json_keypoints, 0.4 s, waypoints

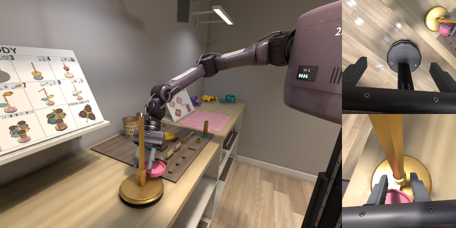R 576 -129 97, 20 63 -75, 95 -30 0, 38. L 499 117 521, 0 0 -100, 0 -100 0, 110. Base. Camera 557 398 443, -12 -95 -29, -99 12 4
{"right": {"points": [552.3, -204.8, 186.7, 548.0, -120.0, 97.1, 603.5, -137.3, 96.9]}, "left": {"points": [499.3, 117.2, 640.7, 499.0, 52.4, 520.6, 499.0, 182.4, 520.8]}, "base": [0.0, 0.0, 0.000]}

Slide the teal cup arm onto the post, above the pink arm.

{"right": {"points": [519.1, -351.7, 208.0, 529.0, -267.3, 118.4, 581.0, -293.7, 118.3]}, "left": {"points": [498.5, 116.3, 640.9, 498.5, 51.3, 520.9, 498.5, 181.3, 521.0]}, "base": [0.0, 0.2, 0.000]}
